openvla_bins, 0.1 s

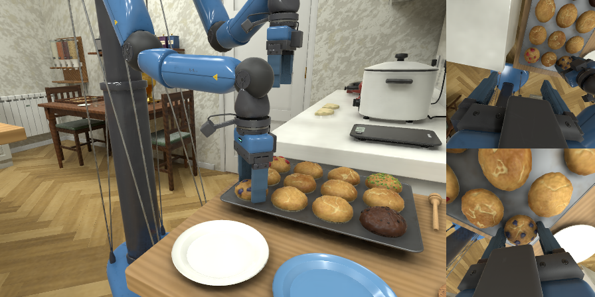R 60 83 565, 2 95 31, 26 29 -92, 67. L 145 -171 678, 2 95 31, -47 28 -84, 94. Base. Camera 299, -2 -95 -31

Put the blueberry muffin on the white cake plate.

128 128 128 128 128 128 175 128 128 128 128 128 128 255 128 128 128
